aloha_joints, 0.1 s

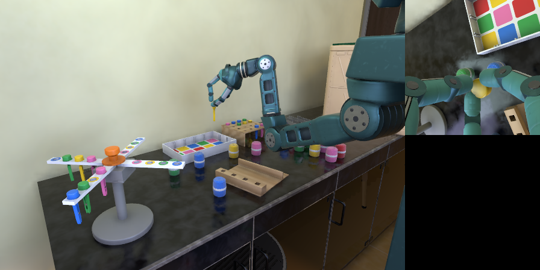R joints 1 58 107 48 -91 169, 623 139 271, 43 47 -78, -52 -58 -63, 13, tips 0 -9 147, 15 9 151, -16 9 151. Torso joints 375. Base. Camera -291 598 475, 87 -39 -32, -42 -91 -4
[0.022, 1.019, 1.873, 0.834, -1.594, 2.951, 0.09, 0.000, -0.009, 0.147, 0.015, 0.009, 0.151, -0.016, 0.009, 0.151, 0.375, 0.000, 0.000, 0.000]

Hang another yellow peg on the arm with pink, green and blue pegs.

[-0.060, 1.046, 1.887, 0.926, -1.638, 2.968, 0.00, 0.000, -0.009, 0.147, 0.001, 0.000, 0.144, -0.002, 0.001, 0.144, 0.375, 0.000, 0.000, 0.000]
